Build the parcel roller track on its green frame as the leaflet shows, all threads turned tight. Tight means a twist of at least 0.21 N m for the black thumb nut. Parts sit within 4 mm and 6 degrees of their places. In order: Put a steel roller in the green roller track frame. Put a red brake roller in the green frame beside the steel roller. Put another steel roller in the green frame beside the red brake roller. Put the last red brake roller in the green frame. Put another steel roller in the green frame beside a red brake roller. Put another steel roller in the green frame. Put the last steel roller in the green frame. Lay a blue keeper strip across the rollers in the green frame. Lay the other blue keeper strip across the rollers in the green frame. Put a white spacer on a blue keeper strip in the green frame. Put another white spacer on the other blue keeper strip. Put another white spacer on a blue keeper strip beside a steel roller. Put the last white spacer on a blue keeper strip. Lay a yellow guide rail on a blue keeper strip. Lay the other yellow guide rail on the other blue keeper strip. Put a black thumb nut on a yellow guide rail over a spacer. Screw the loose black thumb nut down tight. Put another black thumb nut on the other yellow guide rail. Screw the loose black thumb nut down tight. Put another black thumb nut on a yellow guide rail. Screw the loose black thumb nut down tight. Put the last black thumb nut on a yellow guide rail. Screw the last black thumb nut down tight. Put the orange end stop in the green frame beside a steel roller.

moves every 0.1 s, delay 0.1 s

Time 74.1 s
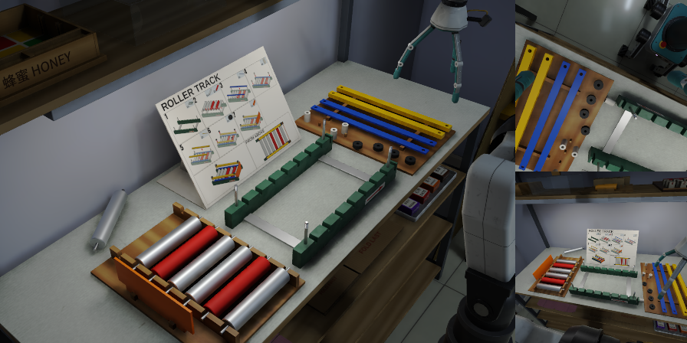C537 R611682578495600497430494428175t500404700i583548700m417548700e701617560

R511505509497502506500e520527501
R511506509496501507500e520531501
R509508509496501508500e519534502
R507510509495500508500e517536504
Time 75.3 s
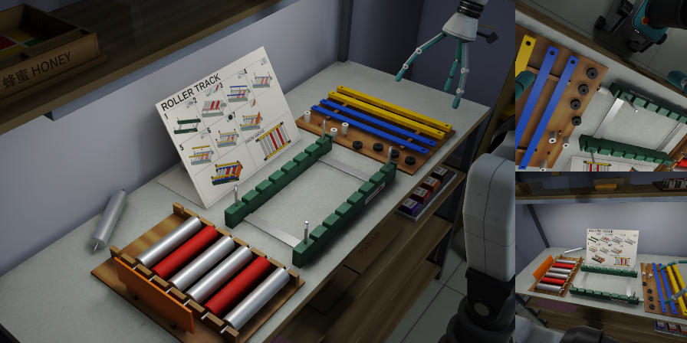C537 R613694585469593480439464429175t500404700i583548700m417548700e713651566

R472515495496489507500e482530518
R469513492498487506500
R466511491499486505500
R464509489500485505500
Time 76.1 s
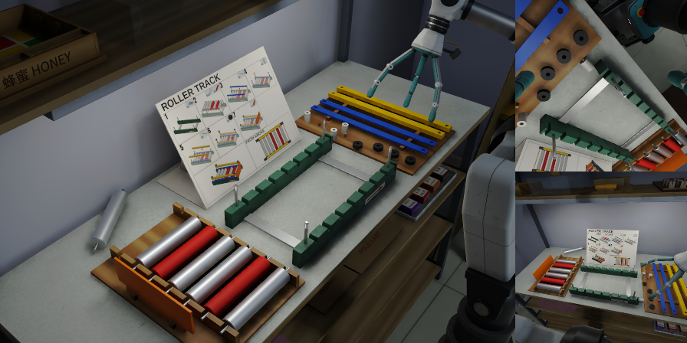C537 R592703581466587465468455417175t500404700i583548700m417548700e696669580

R462499486507482500500e460485519
R467498488507484499500e464482515
R472496489508485498500e464481513
R475494492509486497500e468477510
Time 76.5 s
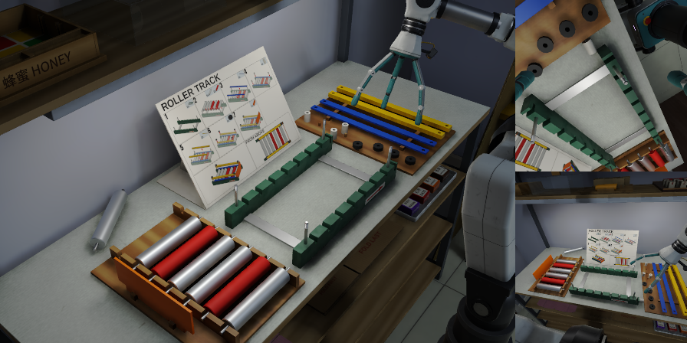C537 R580703577473590465485460410175t500404700i583548700m417548700e683664587

R478494494510487496500e469475508
R481493496511488496500e473470505
R484492497511489496500e476470503
R486491499511490496500e478469500
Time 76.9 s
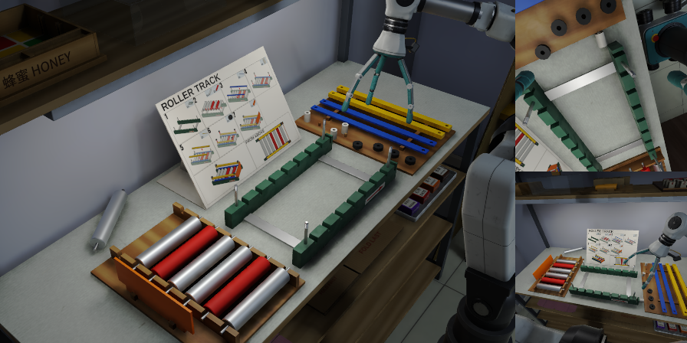C537 R573702575482594471499470405175t500404700i583548700m417548700e671656590

R489490501511492495500e481470499
R491490504511493495500e482470497
R494490505511494495500e485472496
R495489505510494496500e488471494
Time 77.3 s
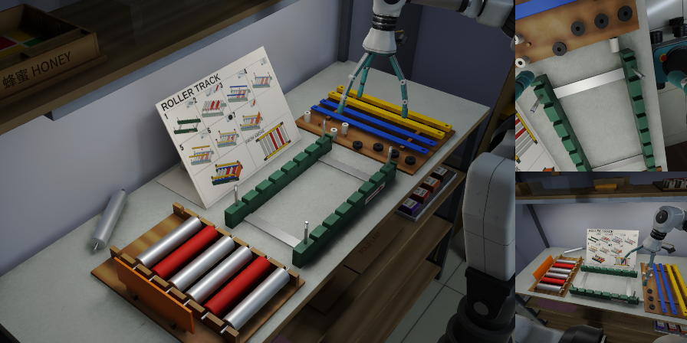C537 R569699577490598481508482402175t500404700i583548700m417548700e663645590

R497489505509495496500e491474494
R498490505509496496500e492477494
R499491506508497497500e494481494
R500491506507498497500e496485495
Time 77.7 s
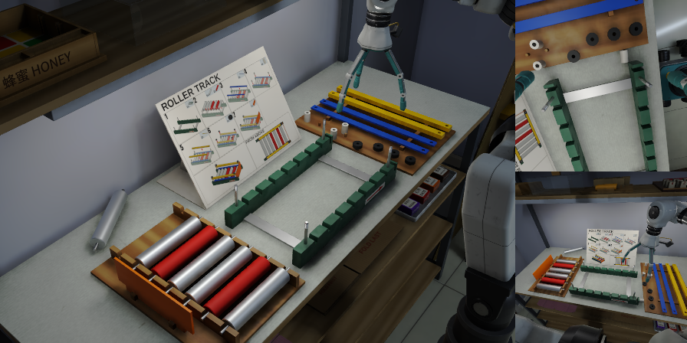C537 R568696580496600492513492401175t500404700i583548700m417548700e659635588

R500492504505499498500e497486495
R501493503504499498500
R500495501
R500497500502499499500
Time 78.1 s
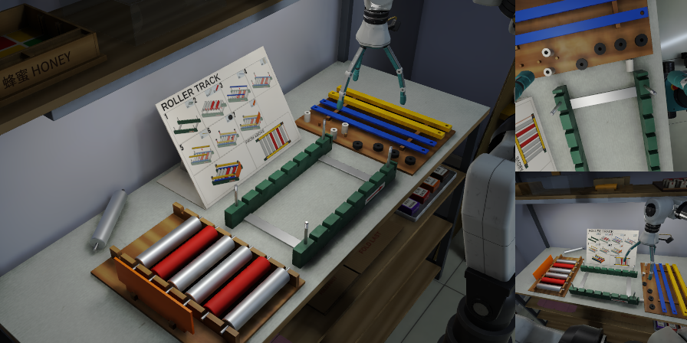C537 R568694582499600498515498401175t500404700i583548700m417548700e657630586

hold
hold
hold
hold
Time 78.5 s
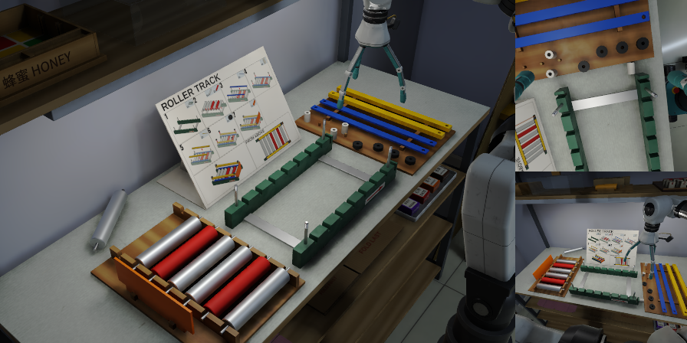C537 R568694583500600500516500401175t500404700i583548700m417548700e657629586

hold
R500498498
R500497497
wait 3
R501510498t500502500i498499500m502499500
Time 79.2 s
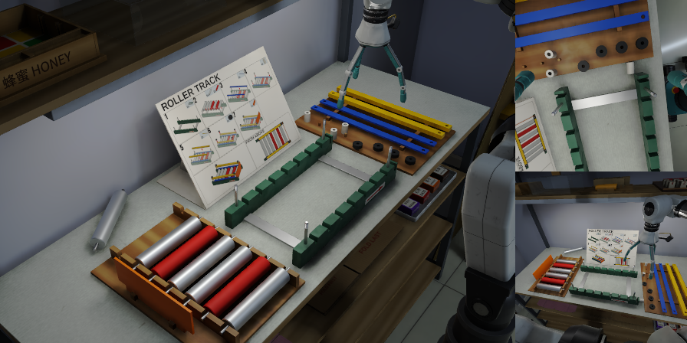C537 R568693583500600500516500401175t500404700i583548700m417548700e657629586

R501522497t500508500i493496500m507496500
R501541496t500512500i490494500m510494500
R497552495500498500500t500511500i490495500m510495500e498519507
R484556491499491499500t500511500i491495500m509495500e482516507
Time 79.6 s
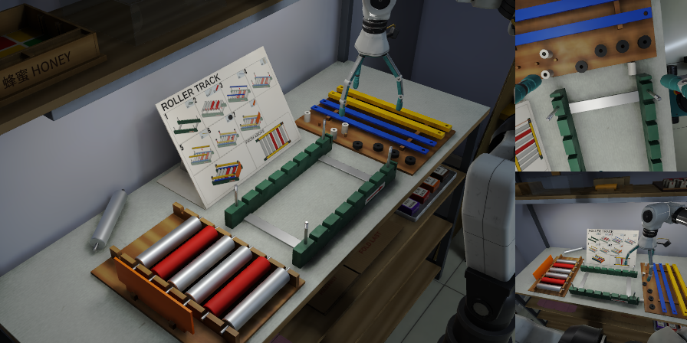C537 R568702582500600500516500401158t500415700i574542700m426543700e657631587

R469549486498484498500t500511500i491495500m509495500
R452529483496477497500t500511500i491494500m509494500
R440507481495473497500t500511500i491494500m509494500
R435487480495471497500t500511500i490494500m509494500
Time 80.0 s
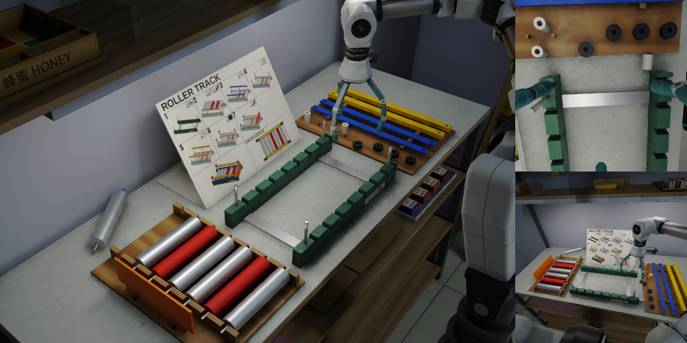C537 R560717579503600498530497405133t500428700i563537700m437537700e646635589

R435478480495471498500t500511500i490495500m510495500
R442476483495474498500t500511500i490495500m510495500
R450480487495478499500t500511500i490494500m510495500
R459490497496483499500t500511500i490494500m510494500e457502485
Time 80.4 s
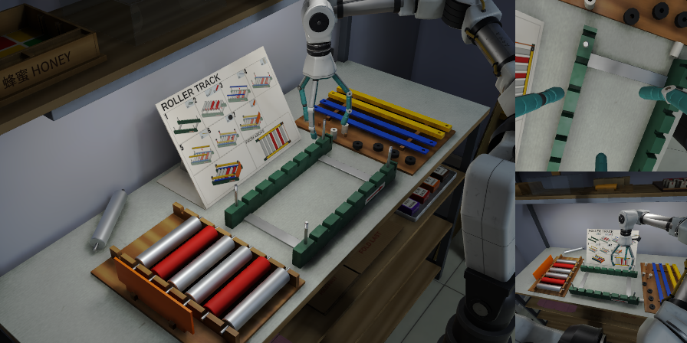C537 R537711573509599492562489422100t500445700i549529700m451529700e622634586

R466501506497487500500t500512500i490494500m510494500e464507488
R476510513499492500500t500512500i490494500m510494500
R485513513t500511500i490494500m510494500
R493510509t500505500i495497500m504497500
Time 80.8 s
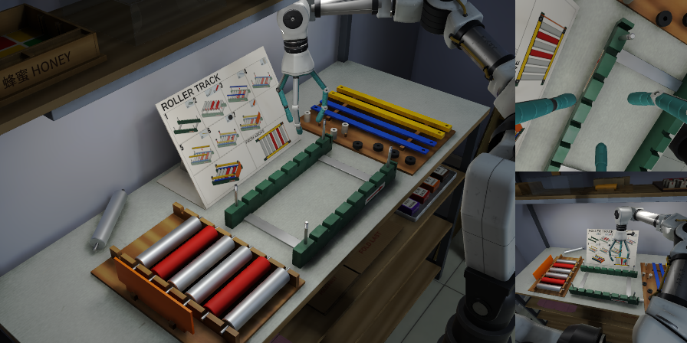C537 R526711575511599490573485433069t500460700i536521700m464521700e608636581

Rt500504500i495497500m505497500
Rt500504499i495497499m505497499
Rt500509498i490494498m511494498
Rt500499500i499500500m501500500
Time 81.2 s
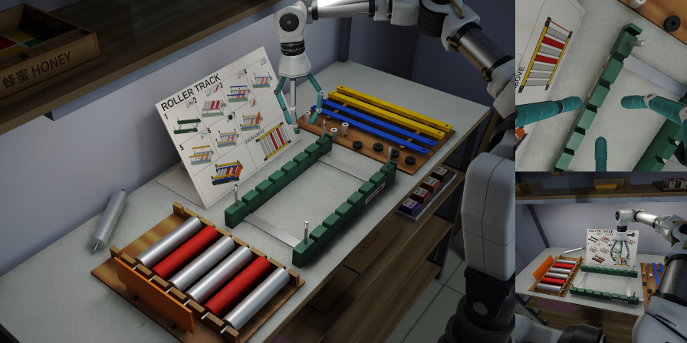C537 R525713577511599490573486433053t500467699i529516699m471517699e607637581

Rt500497501i503502501
B500502500
Rt500499500 B500509500
R500499498 B501518501
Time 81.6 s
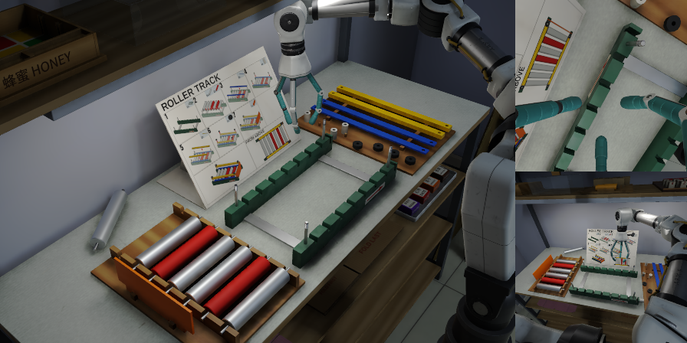C537 R525713577510599490573486433055t500466700i529517700m471517700e607637581

B501528502
B501538503
B501547503
B502553503
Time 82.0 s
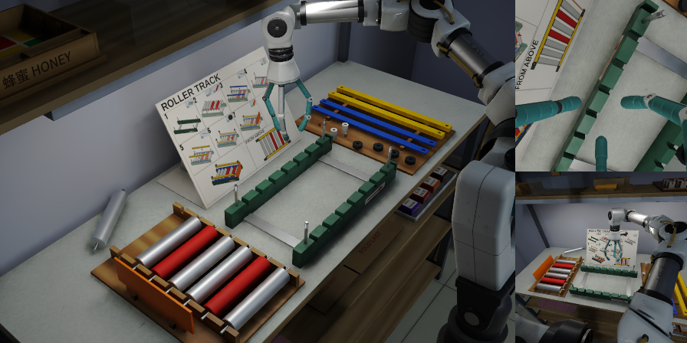C537 R515714567510599490573486434055t500466699i529517700m471517700e597637573

B502558504
B502563504
B502567504
B502569504
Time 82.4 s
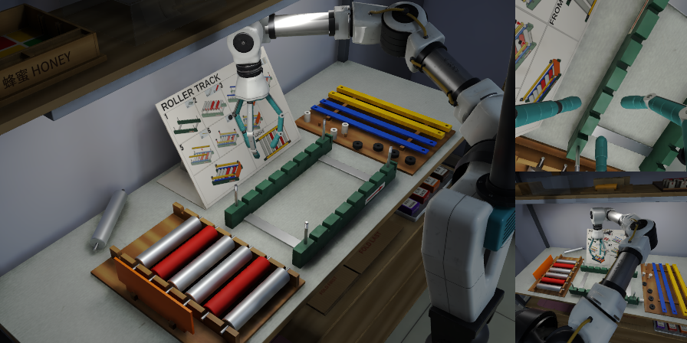C537 R495714547511599491574486434055t500466699i529517700m471517700e579637555

B502570505
B502570505
B502568505
B502565504
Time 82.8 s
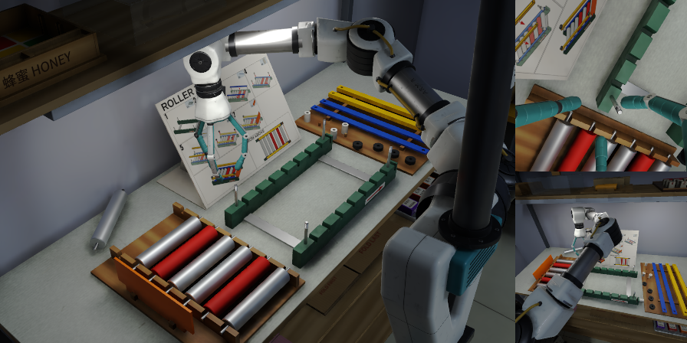C537 R473713524511599491575486435055t500466699i529517700m471517700e557637533

B502561504
B502555504
B502548504
B501541503
